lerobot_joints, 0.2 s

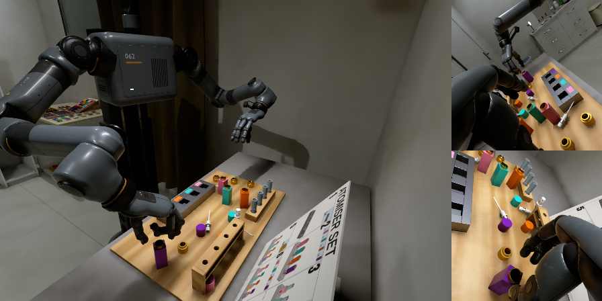R joints 21 53 -20 95 83 -69 -47, 564 -283 108, 0 0 -100, 41 91 0, 41, tips 17 18 124, 26 76 125, 6 76 125, -13 40 67. L joints 0 47 0 120 98 -77 -56, 447 193 181, 5 -34 -94, -12 93 -35, 96, tips 17 13 122, 29 -106 123, 6 -107 125, -18 -107 121. Torso joints 704. Camera 925 -482 493, -58 70 -40, 76 65 4
{"right_j1.pos": 20.6, "right_j2.pos": 53.3, "right_j3.pos": -20.3, "right_j4.pos": 95.0, "right_j5.pos": 83.5, "right_j6.pos": -69.0, "right_j7.pos": -47.5, "right_grip.pos": 43, "right_thumb_x.pos": 17.2, "right_thumb_y.pos": 18.4, "right_thumb_z.pos": 123.8, "right_index_x.pos": 26.2, "right_index_y.pos": 75.8, "right_index_z.pos": 124.9, "right_middle_x.pos": 5.6, "right_middle_y.pos": 76.3, "right_middle_z.pos": 124.6, "right_ring_x.pos": -13.1, "right_ring_y.pos": 40.3, "right_ring_z.pos": 67.0, "left_j1.pos": 0.3, "left_j2.pos": 46.7, "left_j3.pos": -0.1, "left_j4.pos": 120.3, "left_j5.pos": 98.5, "left_j6.pos": -77.3, "left_j7.pos": -56.0, "left_grip.pos": 100, "left_thumb_x.pos": 16.9, "left_thumb_y.pos": 12.7, "left_thumb_z.pos": 122.0, "left_index_x.pos": 29.1, "left_index_y.pos": -106.0, "left_index_z.pos": 123.5, "left_middle_x.pos": 5.6, "left_middle_y.pos": -107.0, "left_middle_z.pos": 124.6, "left_ring_x.pos": -18.0, "left_ring_y.pos": -107.0, "left_ring_z.pos": 121.0, "t1.pos": 704.5}

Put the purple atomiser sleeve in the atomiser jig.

{"right_j1.pos": 20.4, "right_j2.pos": 53.4, "right_j3.pos": -20.2, "right_j4.pos": 95.2, "right_j5.pos": 83.3, "right_j6.pos": -68.7, "right_j7.pos": -47.5, "right_grip.pos": 42, "right_thumb_x.pos": 17.1, "right_thumb_y.pos": 18.1, "right_thumb_z.pos": 123.8, "right_index_x.pos": 26.4, "right_index_y.pos": 73.0, "right_index_z.pos": 124.9, "right_middle_x.pos": 5.6, "right_middle_y.pos": 75.3, "right_middle_z.pos": 124.6, "right_ring_x.pos": -13.0, "right_ring_y.pos": 40.3, "right_ring_z.pos": 66.9, "left_j1.pos": 0.3, "left_j2.pos": 46.6, "left_j3.pos": -0.1, "left_j4.pos": 120.2, "left_j5.pos": 98.5, "left_j6.pos": -77.4, "left_j7.pos": -56.1, "left_grip.pos": 100, "left_thumb_x.pos": 16.8, "left_thumb_y.pos": 12.6, "left_thumb_z.pos": 122.0, "left_index_x.pos": 29.1, "left_index_y.pos": -106.0, "left_index_z.pos": 123.5, "left_middle_x.pos": 5.6, "left_middle_y.pos": -106.9, "left_middle_z.pos": 124.6, "left_ring_x.pos": -18.0, "left_ring_y.pos": -107.0, "left_ring_z.pos": 121.0, "t1.pos": 704.5}
